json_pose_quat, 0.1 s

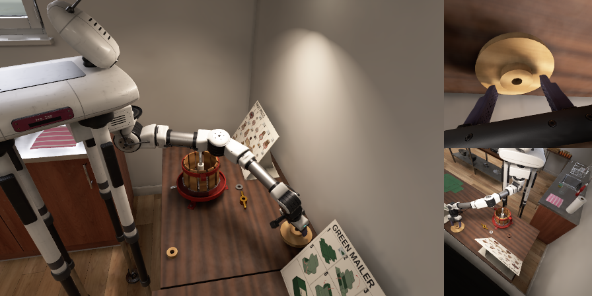R 673 -574 829, 42 -2 -91, 6 100 1, 70. Base. Camera -40 -949 1730, 52 64 -57, 79 -62 2
{"arm": {"position": [0.673, -0.574, 0.829], "rotation": [0.216, 0.029, 0.976, -0.003], "gripper": 0.070}, "base": [0.000, 0.000, 0.000]}

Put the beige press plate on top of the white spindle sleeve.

{"arm": {"position": [0.673, -0.574, 0.816], "rotation": [0.216, 0.030, 0.976, -0.003]}}
